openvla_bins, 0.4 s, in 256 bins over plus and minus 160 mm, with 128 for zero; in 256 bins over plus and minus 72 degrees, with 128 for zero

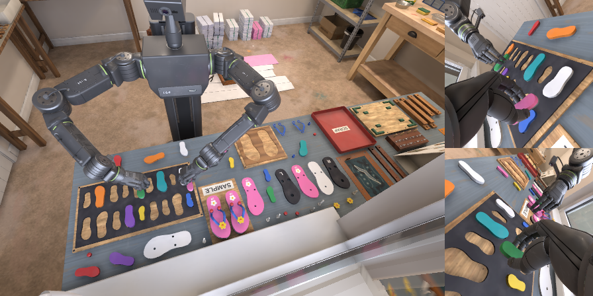R -345 161 892, -3 65 76, 98 -11 14, 20, tips 13 23 104, 20 55 105, 5 56 105, -8 35 52, -18 33 47. L -145 141 921, -3 68 74, 99 -9 13, 18, tips 13 -24 105, 20 -54 105, 6 -55 106, -8 -35 52, -18 -34 46. Base. Camera 1678, 5 -58 -81

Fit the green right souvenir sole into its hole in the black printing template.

128 128 128 128 128 128 16 128 128 128 128 128 128 128 128 128 128 128 128 128 128 128 128 128 128 128 128 128 9 128 128 128 128 128 128 128 128 128 128 128 128 128 128 128 155 48 134
